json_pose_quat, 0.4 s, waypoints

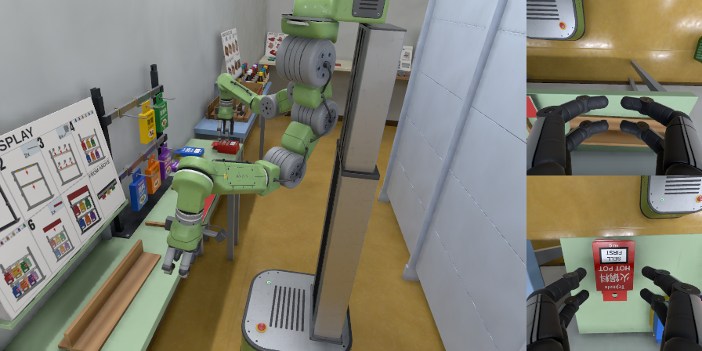R 436 -464 84, 0 0 -100, 0 100 0, 78, tips 19 -47 147, 18 47 147, -18 47 147, -18 -47 147. L 322 481 112, 17 0 -99, 0 100 0, 15, tips 18 15 130, 18 -15 131, -18 -15 131, -18 16 131. Base. Camera 75 1075 698, 9 -88 -47, -99 -14 6
{"right": {"position": [0.436, -0.464, 0.084], "rotation": [0.001, -0.001, -1.000, -0.001], "gripper": 0.078, "thumb": [0.019, -0.047, 0.147], "index": [0.018, 0.047, 0.147], "middle": [-0.018, 0.047, 0.147], "ring": [-0.018, -0.047, 0.147]}, "left": {"position": [0.322, 0.481, 0.112], "rotation": [0.086, 0.001, 0.996, 0.000], "gripper": 0.015, "thumb": [0.018, 0.015, 0.130], "index": [0.018, -0.015, 0.131], "middle": [-0.018, -0.015, 0.131], "ring": [-0.018, 0.016, 0.131]}, "base": [0.000, 0.000, 0.000]}

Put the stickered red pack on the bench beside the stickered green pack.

{"right": {"position": [0.437, -0.464, 0.041], "rotation": [0.001, -0.001, -1.000, -0.002], "thumb": [0.019, -0.045, 0.147], "middle": [-0.018, 0.046, 0.147]}, "left": {"gripper": 0.014}}
